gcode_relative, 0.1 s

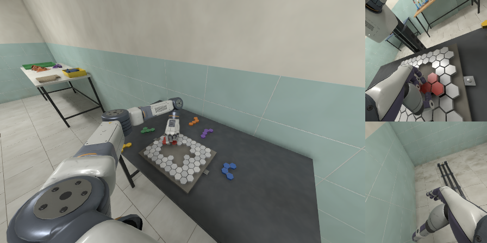R 369 -506 289, 77 -7 -64, -35 -87 -33, 96, tips 15 -12 123, 21 106 124, 4 106 125, -13 107 122, -28 104 102. L 494 427 35, 0 0 -100, 87 49 0, 15, tips 18 -26 107, 18 -66 108, 6 -45 62, -10 -43 56, -22 -42 51. Base. Head 37 35. Camera 120 53 551, 65 49 -58, 60 -80 0

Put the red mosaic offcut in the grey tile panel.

T2 G91 G1 X-0.6 Y-0.5 Z-0.9 A1.0 B0.6 C-0.3 S0.0
